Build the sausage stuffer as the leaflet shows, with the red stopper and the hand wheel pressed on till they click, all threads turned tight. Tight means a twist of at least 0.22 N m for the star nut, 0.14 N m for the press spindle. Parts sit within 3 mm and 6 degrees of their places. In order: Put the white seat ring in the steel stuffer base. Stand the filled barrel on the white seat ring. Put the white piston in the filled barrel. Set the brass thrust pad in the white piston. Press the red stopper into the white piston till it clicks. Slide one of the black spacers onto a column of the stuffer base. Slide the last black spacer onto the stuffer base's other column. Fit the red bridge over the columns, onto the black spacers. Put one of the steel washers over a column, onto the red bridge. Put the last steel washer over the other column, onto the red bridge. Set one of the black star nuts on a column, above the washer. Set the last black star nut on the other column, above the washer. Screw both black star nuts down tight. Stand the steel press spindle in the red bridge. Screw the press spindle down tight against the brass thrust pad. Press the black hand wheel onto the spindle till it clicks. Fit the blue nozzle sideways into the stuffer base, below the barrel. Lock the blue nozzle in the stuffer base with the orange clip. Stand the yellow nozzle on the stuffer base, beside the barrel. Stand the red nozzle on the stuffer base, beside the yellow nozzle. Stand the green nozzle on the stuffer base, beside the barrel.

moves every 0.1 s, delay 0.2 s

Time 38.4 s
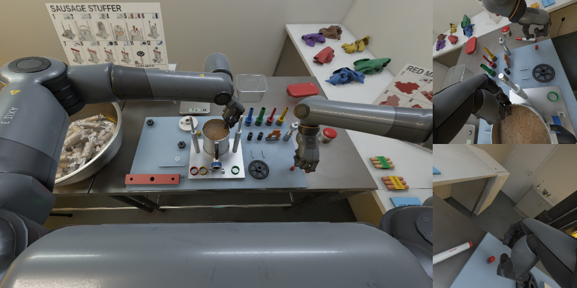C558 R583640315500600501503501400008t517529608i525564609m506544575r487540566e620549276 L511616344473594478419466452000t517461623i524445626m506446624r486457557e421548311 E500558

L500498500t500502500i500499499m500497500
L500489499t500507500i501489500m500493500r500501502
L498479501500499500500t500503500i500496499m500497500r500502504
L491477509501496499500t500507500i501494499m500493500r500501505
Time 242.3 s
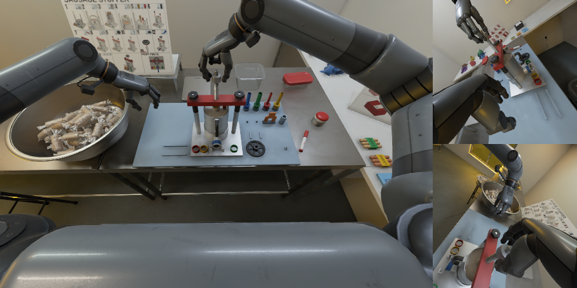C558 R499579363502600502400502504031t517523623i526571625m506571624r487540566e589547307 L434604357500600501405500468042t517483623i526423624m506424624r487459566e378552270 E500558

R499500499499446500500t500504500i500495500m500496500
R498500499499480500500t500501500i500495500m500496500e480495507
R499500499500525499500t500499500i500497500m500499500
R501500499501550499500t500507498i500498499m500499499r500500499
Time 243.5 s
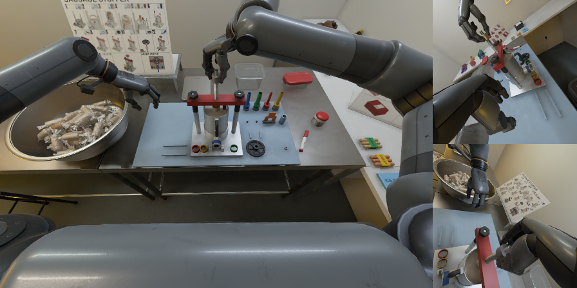C558 R499578363501600501441500581022t517527623i525566624m506566624r487540561e595545304 L434603357500600501405500468042t517483623i526423624m506424624r487459566e378552270 E500558

R500500501502556500500t500501500i500499500m500499500r500500502
R501500501502536500500t500499500i500501500m500501500r500500502 L501500501
R501501501500493500500t500499500i500501500m500502500
R502501500499458500500t500499500i500502500m500502500
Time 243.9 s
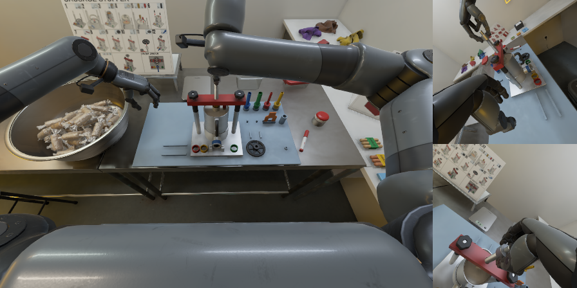C558 R499578363501600502508498600024t516526624i525567625m506567624r487540561e584544310 L434603357500600501405500468042t517483623i526423624m506424624r487459566e379552270 E500558

R503500499499445500500t500498500i500503500m500503500e533499482
R503499499499444500500t500497500i500504500
R499499499499444500500 L499500499
R497499500499445500500t500499500
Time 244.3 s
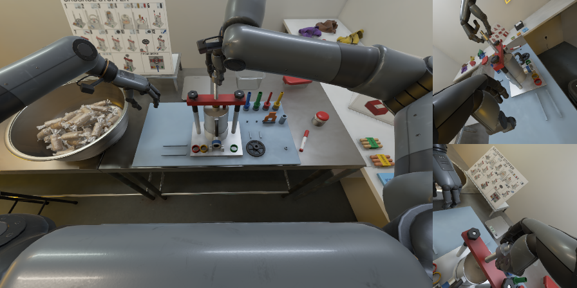C558 R499578363502600501443500582030t516523624i526571625m506570624r487540561e594544304 L434603357500600501405500468042t517483623i526423624m506424624r487459566e378552270 E500558

R498499500499445501500
R499499500499445501500t500505500i500496500m500497500r500500505
R500499500499444501500t500506500i500495500m500496500
R500498500499444501500i500495500m500496500r500500504
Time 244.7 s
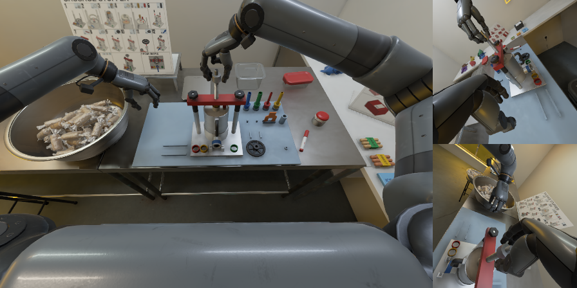C558 R500578363502600501403502526032t517522624i526572625m506570624r487540561e594546305 L434603357500600501405500468042t517483623i526423624m506424624r487459566e378552270 E500558

R499499500499443500500t500504500i500495500m500501500
R499499499500457500500t500503499i500498499m500498499e460493514 L499500500
R499499499500499500500t501510497i500495498m500495498r500501498
R499500499501538500500t501519495i500493498m500492498r500500497
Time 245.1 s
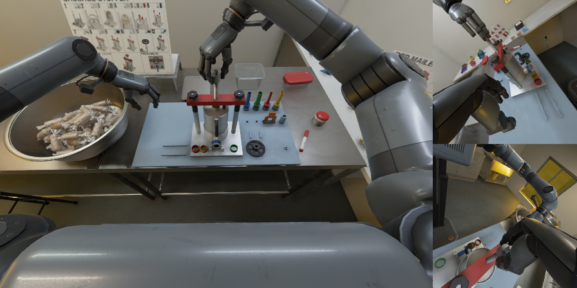C558 R500579362500600501417501444025t517526624i525566625m506568624r487540566e574547313 L434603357500600501405500468042t517483623i526423624m506424624r487459566e378552269 E500558

R501500499501554500500t501521494r500500497
R501500499501555500500m500494498r500500497e542494480
R499501500501554500500i499492498m500492497r500500497
R499501500501553501500t503517495i499491498r500500497
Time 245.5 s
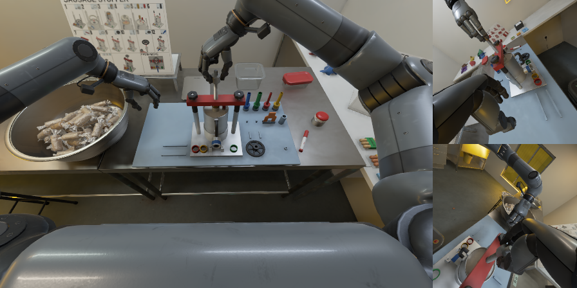C558 R499579363501600501400501506022t516528623i525567625m506567624r487540563e588547307 L434603357500600501405500468042t517483623i526423624m506424624r487459566e378552270 E500558

R499501500502552501500r500500497e513502492 Le500499500
R500501500502551500500
R500501501501553500500r500501498
R500501501501554500500
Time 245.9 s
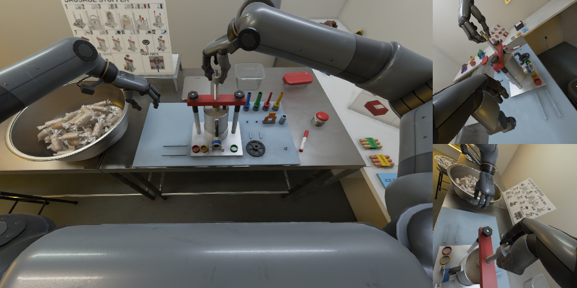C558 R499579363501600501432500573022t516528623i525566625m506566624r487540559e595546304 L434603357500600501405500468042t517483623i526423624m506424624r487459566e378552270 E500558

R500500501502538500500
R500500501501517500500r500501498
R502500501 L502500501
hold
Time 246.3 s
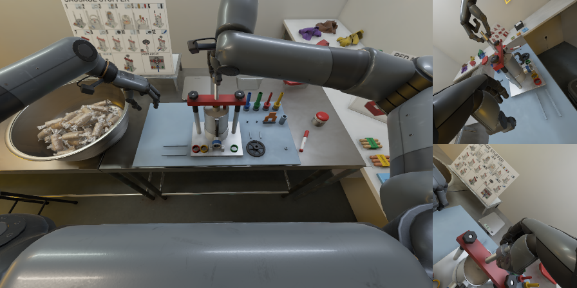C558 R499579363501600502479499598022t516528623i525566625m506566624r487542558e590546307 L434604357500600501405500468042t517483623i526423624m506424624r487459566e379552270 E500558

R501500501500501500500t503515496i499493498m500493498r500501500
R501500501500518500500t501507498i500497499m500497499 L500500500
R501500501500537500500t499500500i500501500m500501500r500500501
R501500501500515499500t499499500i500501500r500499500
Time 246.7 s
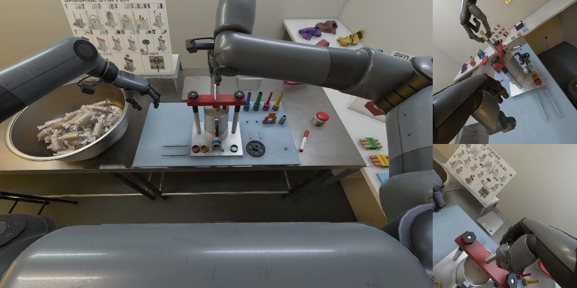C558 R499579363500600501490499599022t517527624i525567625m506566624r486543557e588546308 L434603357500600501405500468042t517483623i526423624m506424624r487459566e378552270 E500558

R500500501500475499500t499499500i500501500m500502500
R501500500499450500500t500499500i500502500m500503500
R503500500499444500500t500497500i500504500m500504500
R502500500499443501500e521499487 L501499500
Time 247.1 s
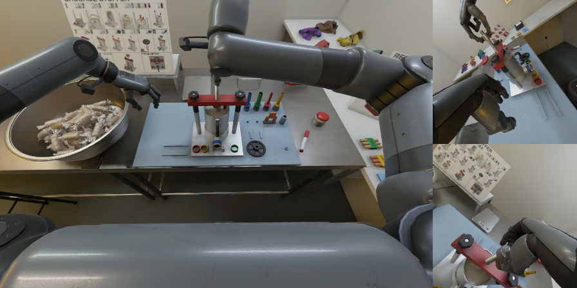C558 R499579363502600501472500596027t516524624i525568625m506568624r487542557e591547307 L434604357500600501405500468042t517483623i526423624m506424624r487459566e379552270 E500558

R499500500499444501500r500500502
R497499500500445501500i500501500
R498498500500446501500t501502500i500499500r500499504
R499498500499445500500t501507500i500495500m500496501r500498509
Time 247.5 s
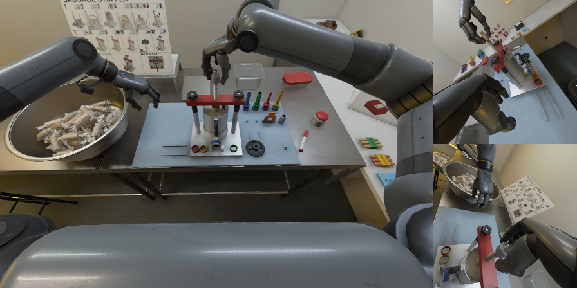C558 R499579363502600501411501546033t516522624i526572625m506571624r487542558e594547304 L434603357500600501405500468042t517483623i526423624m506424624r487459566e378552270 E500558

R500498500499444500500t501506500
R500499500499444500500t501505500i500495500m500495500r500500505
R499499500499444500500t500499500i500499500m500494500
R498499500500472500500t500504499i500497499m500497499
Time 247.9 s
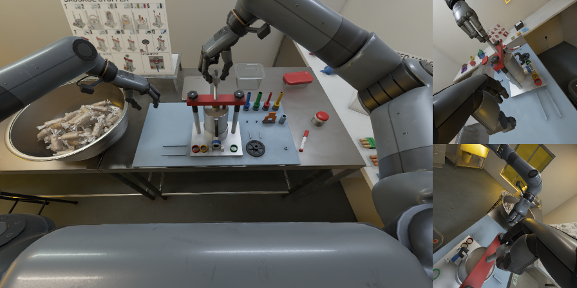C558 R499579363501600501406501467025t517527624i525568625m506568625r487540566e580549311 L434603357500600501405500468042t517483623i526423624m506424624r487459566e378552270 E500558

R499500499500517500500t500512497i499494498m500496498r500500498e515499496
R502500499501547500500t501520495i499491498m500494497r500500497
R503500498501555501500t502521494r500500497 L504499498
R501500498501556501500i499490498m500494498r500500497 L501500498
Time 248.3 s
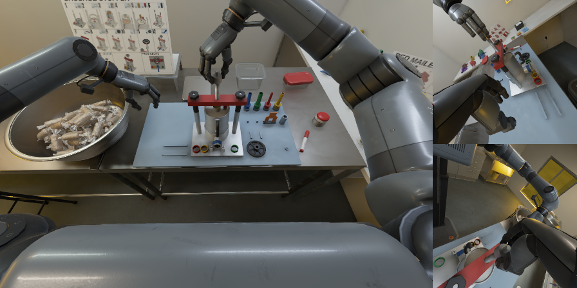C558 R500579363502600501404502473021t515527624i525567624m506563624r487540565e582549310 L434604357500600501405500468042t517483623i526423624m506424624r487459566e379552269 E500558

R499501499501555500500t505517495i499488497m500492497r500500497 L498500499
R498501499501555500500r500500497
R499501499501554501500t505518495r500500497e508503495 Le500499500
R499501499502555501500
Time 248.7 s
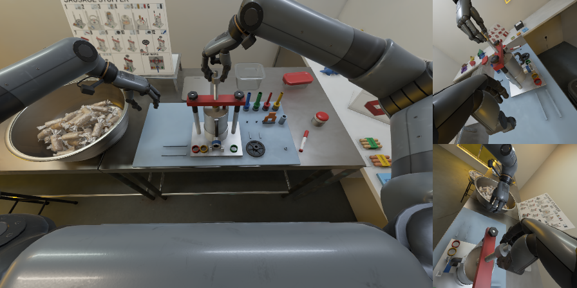C558 R500579364502600501414501551020t515528623i525567625m506563624r487540561e595547304 L434604357500600501405500468042t517483623i526423624m506424624r487459566e378552270 E500558

R499501500502556501500t505519495m500494498r500501497
R498500500502556500500t503511498i499494499m500497499r500500499
R498500500501557500500t500501500i500499500m500500499r500500501
R498500501501536500500t499499500i500501500m500501500
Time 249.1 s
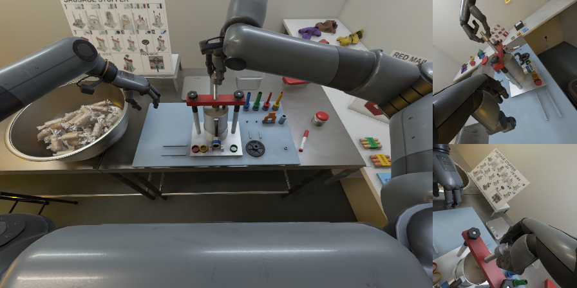C558 R499579363501600501477500597021t516527624i525567625m506562624r487541558e589548307 L434603357500600501405500468042t517483623i526423624m506424624r487459566e378552270 E500558

R498500501501492500500t500499500i500502500m500502500
R499500500500458500500t501499500i500503500m500502500
R501500499500446500500t501499500i500503500m500502500e529500484
R502500499500444500500t501497499i500504500m500506500r500500503
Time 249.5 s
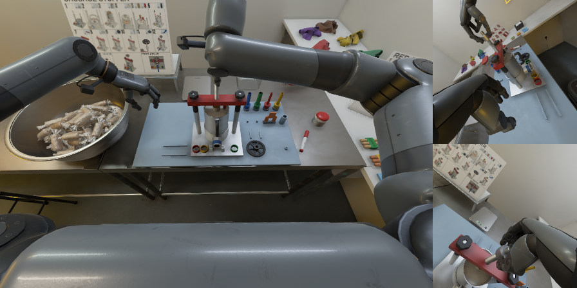C558 R499579363501600500479500598027t515524624i525569625m506565624r487541560e589548307 L434604357500600501405500468042t517483623i526423624m506424624r487459566e379552270 E500558

R500500500500445500500m500507501r500499505
R499500500499446500500t502498500m500505501r500500505
R498499500499446500500t501500500r500500504
R499499500499446500500t501505500i499494500m500496500
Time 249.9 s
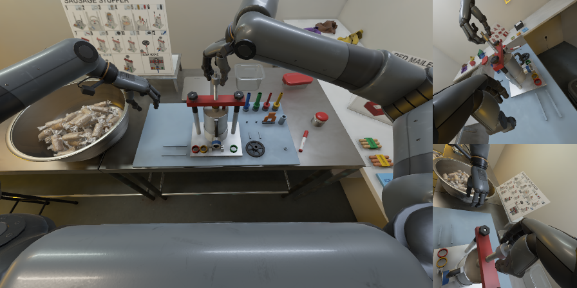C558 R499580363502600501415501552035t516521623i526572625m506572625r487540564e595549304 L434604357500600501405500468042t517483623i526423624m506424624r487459566e378552270 E500558

R500499500499444500500t500506500m500495500
R500499500499443500500t500505500i499493500m500495500
R499499500499443500500t500504500i499493499m500495500
R499499500500458500500t500499500i500498499m500495500
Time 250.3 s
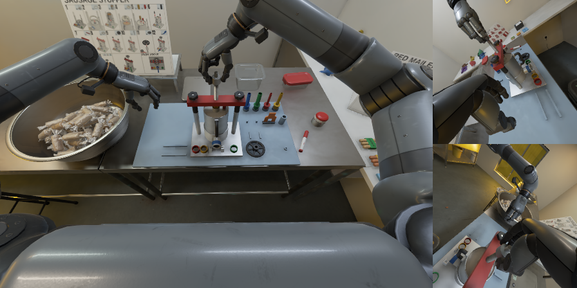C558 R499580363501600501403501474025t517526624i525568625m506568625r487540566e582550310 L434604357500600501405500468042t517483623i526423624m506424624r487459566e378552270 E500558

R499500500500499500500t500501500i500497499m500499500
R501500500500537499500t500509498i500495499m500498499r500500499e535503488
R503501499501553499500t501518495i499492498m500495497r500500497
R503501498501556500500t503521494i499490497m500493496
